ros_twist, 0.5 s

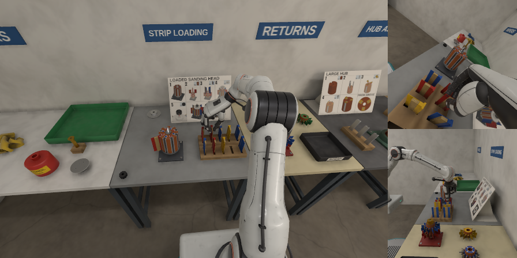R 673 -12 123, 0 0 -100, 0 100 0, 3, tips 22 54 176, 34 77 178, 9 78 177, -14 57 90, -30 56 82. Base. Camera 25 149 756, 72 -6 -69, -9 -100 0

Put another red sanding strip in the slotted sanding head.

twist: {linear: {x: 0.000, y: -0.001, z: 0.113}, angular: {x: 0.00, y: 0.00, z: -0.50}}
gripper: {position: 0.000}
thumb: {thumb_x: 0.002, thumb_y: 0.004, thumb_z: -0.004}
index: {index_x: -0.001, index_y: -0.005, index_z: -0.003}
middle: {middle_x: 0.000, middle_y: -0.005, middle_z: -0.003}
ring: {ring_x: 0.001, ring_y: 0.002, ring_z: -0.013}
little: {little_x: -0.001, little_y: 0.003, little_z: -0.010}
cmd_vel: {linear: {x: 0.000, y: 0.000}, angular: {z: 0.000}}
